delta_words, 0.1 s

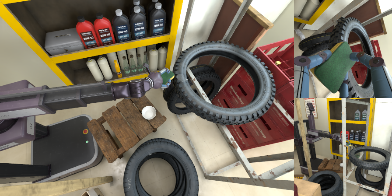R 95 660 487, 61 48 62, 79 -44 -43, 46, tips 0 -37 147, 22 12 147, -26 19 148. Camera 1553, -2 89 46, 100 2 0

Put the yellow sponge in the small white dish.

R left 41 down 2 near 33 cw 12 tipleft 1 close 15t500504499i500500500m504493499
